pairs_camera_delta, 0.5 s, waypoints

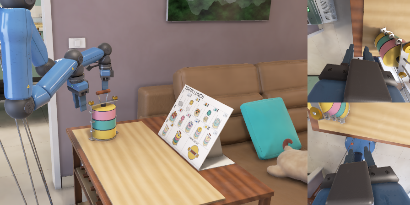R -320 17 1546, 3 89 46, 68 32 -66, 32. L -264 -63 1913, -4 95 31, 22 31 -92, 32. Base. Camera 1539, 3 -95 -31

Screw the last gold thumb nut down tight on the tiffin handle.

done
